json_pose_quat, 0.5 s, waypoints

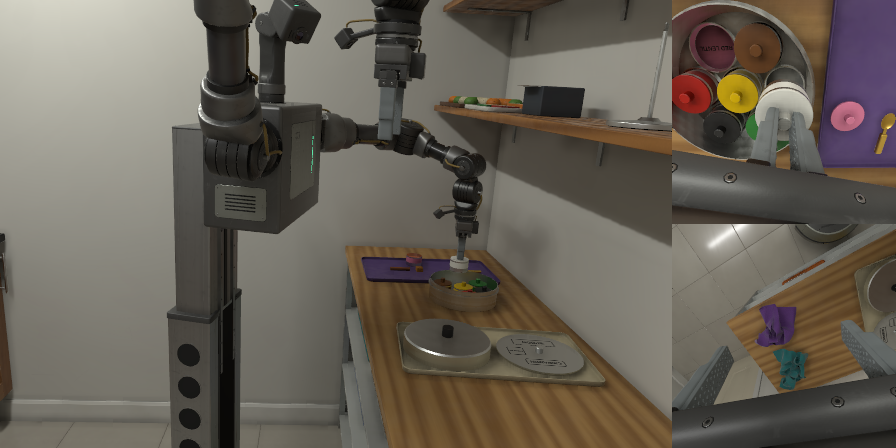R 377 -399 567, 0 0 -100, 0 100 0, 110. L 538 467 125, 0 0 -100, -2 100 0, 13. Base. Camera 468 -1245 624, -19 95 -24, 98 21 5
{"right": {"position": [0.377, -0.399, 0.567], "rotation": [0.000, 0.000, -1.000, 0.000], "gripper": 0.110}, "left": {"position": [0.538, 0.467, 0.125], "rotation": [0.000, 0.009, -1.000, 0.001], "gripper": 0.013}, "base": [0.000, 0.000, 0.000]}

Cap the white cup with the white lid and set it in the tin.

{"left": {"position": [0.538, 0.468, 0.067], "gripper": 0.000}}
